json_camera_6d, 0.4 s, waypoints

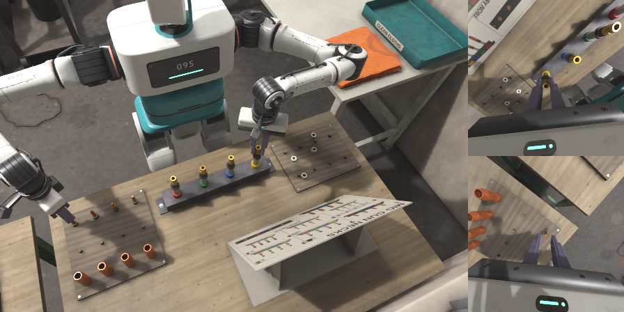R -479 166 948, -3 52 85, -78 -55 31, 26. L 73 -19 1024, -3 52 86, -98 -17 6, 18. Base. Camera 991, 3 -52 -85
{"right": {"position": [-0.479, 0.166, 0.948], "rotation": [-0.629, 0.653, -0.422, -0.777, -0.549, 0.308], "gripper": 0.026}, "left": {"position": [0.073, -0.019, 1.024], "rotation": [-0.176, 0.840, -0.513, -0.984, -0.169, 0.062], "gripper": 0.018}, "base": [0.000, 0.000, 0.000]}

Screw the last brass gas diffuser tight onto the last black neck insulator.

{"right": {"position": [-0.479, 0.166, 0.948], "rotation": [-0.629, 0.653, -0.422, -0.777, -0.549, 0.308], "gripper": 0.026}, "left": {"position": [0.074, -0.019, 1.023], "rotation": [-0.678, 0.618, -0.398, -0.734, -0.593, 0.329], "gripper": 0.033}, "base": [0.000, 0.000, 0.000]}
